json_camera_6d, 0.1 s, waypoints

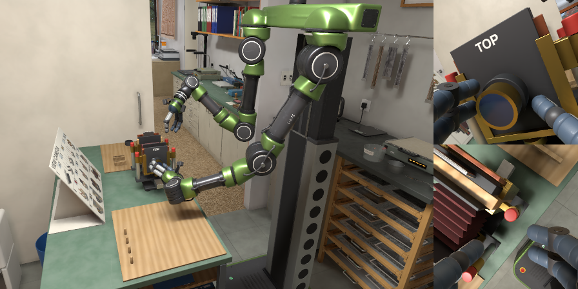R -220 -73 1463, -28 92 27, 43 -14 89, 42, tips 0 -30 145, 12 29 146, -12 29 147. L -255 88 1345, -63 -48 61, 59 22 78, 51, tips 0 34 146, 12 -33 146, -12 -33 146. Base. Camera 1605, 4 -93 -38
{"right": {"position": [-0.220, -0.073, 1.463], "rotation": [-0.860, -0.363, 0.359, 0.430, -0.135, 0.893], "gripper": 0.042, "thumb": [0.000, -0.030, 0.145], "index": [0.012, 0.029, 0.146], "middle": [-0.012, 0.029, 0.147]}, "left": {"position": [-0.255, 0.088, 1.345], "rotation": [0.510, -0.848, -0.143, 0.590, 0.224, 0.776], "gripper": 0.051, "thumb": [0.000, 0.034, 0.146], "index": [0.012, -0.033, 0.146], "middle": [-0.012, -0.033, 0.146]}, "base": [0.000, 0.000, 0.000]}

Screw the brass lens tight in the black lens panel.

{"right": {"position": [-0.221, -0.074, 1.464], "rotation": [-0.860, -0.364, 0.359, 0.430, -0.135, 0.893], "gripper": 0.042, "thumb": [0.000, -0.029, 0.145], "index": [0.012, 0.028, 0.146], "middle": [-0.012, 0.029, 0.147]}, "left": {"position": [-0.254, 0.087, 1.345], "rotation": [0.169, -0.924, -0.342, 0.726, -0.118, 0.677], "gripper": 0.050, "thumb": [0.000, 0.034, 0.145], "index": [0.012, -0.034, 0.146], "middle": [-0.012, -0.033, 0.147]}, "base": [0.000, 0.001, 0.000]}
